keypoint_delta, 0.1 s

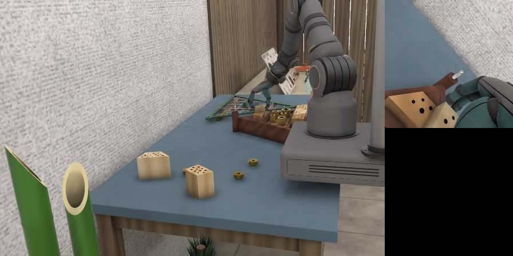R 235 396 1539, 0 100 1, -94 0 35, 33, tips 13 15 105, 20 61 106, 5 62 105. Base. Camera 491, -2 28 96, 100 8 0

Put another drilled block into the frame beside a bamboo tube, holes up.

R500507500485501505513501495t502522495i499489498m500489497
